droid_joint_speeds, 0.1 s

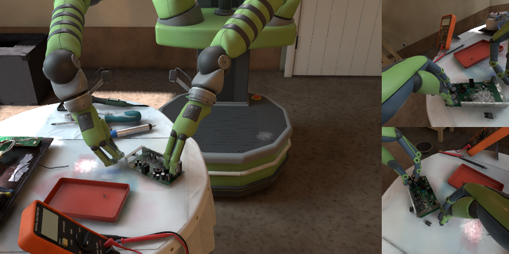R joints 27 74 42 47 -42 57 -1, 789 -277 27, -40 29 -87, 91 21 -35, 0, tips 14 38 145, 24 46 145, 6 46 145. L joints -12 80 16 51 -63 21 49, 843 -126 41, 3 -24 -97, -98 20 -8, 24, tips 15 -19 147, 24 -55 146, 6 -61 143. Torso joints 276. Camera 1600 -34 604, -85 -6 -52, -6 100 -2

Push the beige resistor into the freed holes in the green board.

[0.02, -0.12, -0.02, 0.17, -0.02, -0.08, 0.07, 1.00, 0.011, 0.131, -0.030, -0.014, -0.079, -0.041, 0.001, -0.050, -0.021, 0.00, 0.00, 0.00, 0.00, 0.00, 0.00, 0.00, 0.93, 0.000, 0.000, 0.000, 0.000, 0.000, 0.000, 0.000, 0.000, 0.000, 0.000]
